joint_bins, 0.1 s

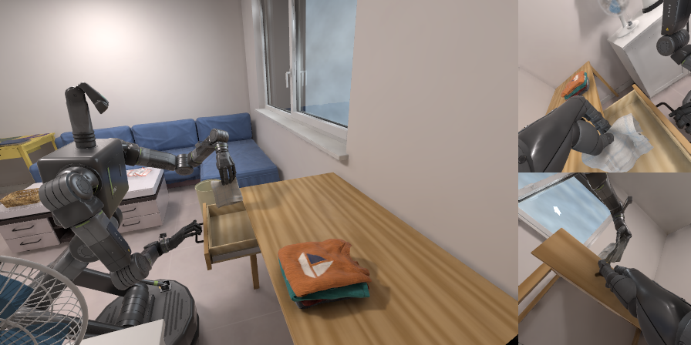R joints 24 7 -98 75 96 96 -68, 361 43 645, 91 -1 -41, 41 1 91, 0, tips 64 96 80, 23 81 105, 4 84 111, -13 80 106, -32 101 104. L joints 66 18 -35 88 80 -94 -36, 515 41 913, 0 -8 -100, -3 100 -8, 0, tips 16 -35 125, 20 -50 125, 5 -49 125, -13 -48 122, -28 -49 109. Torso joints 207. Base. Camera 474 -955 1362, 19 90 -39, 97 -23 -7

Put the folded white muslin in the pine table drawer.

128 128 128 128 128 128 128 0 128 128 128 128 128 128 128 128 128 128 128 128 128 128 128 126 127 128 130 127 131 128 0 128 128 128 128 128 128 128 128 128 128 128 128 128 128 128 128 128 128 128
